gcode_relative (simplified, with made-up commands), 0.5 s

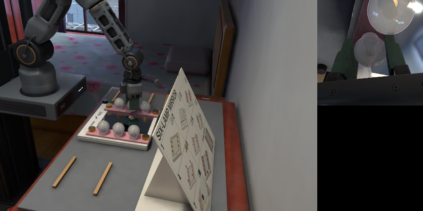R 459 2 65, -1 -1 -100, 51 -86 0, 40. Base. Camera 716 -966 599, -13 87 -47, 98 18 6

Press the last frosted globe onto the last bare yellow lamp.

G91 G1 X0.0 Y0.0 Z-2.0 A0.0 B0.0 C0.0 S55.1
